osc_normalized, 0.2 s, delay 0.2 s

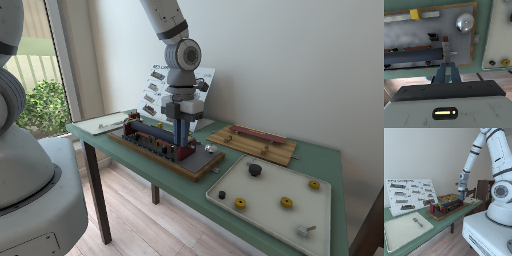R 423 -20 87, -1 0 -100, 30 -95 0, 13. Base. Camera 179 -402 307, 55 75 -37, 81 -58 4

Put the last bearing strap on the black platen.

[-0.001, 0.004, -0.009, 0.001, 0.001, 0.008, 1.00, 0.000, 0.000, 0.000]
